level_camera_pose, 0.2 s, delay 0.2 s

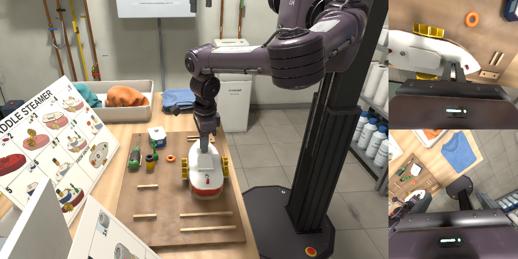R 26 178 1105, 0 100 0, 47 0 88, 110. L 30 532 742, 0 100 0, -19 0 98, 10. Base. Camera 615, 0 53 85, 100 0 0
R506544526500600500547500588110 L507633436500600500481500598010 B500500500

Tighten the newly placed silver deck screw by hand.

L507633435500600500546500589000
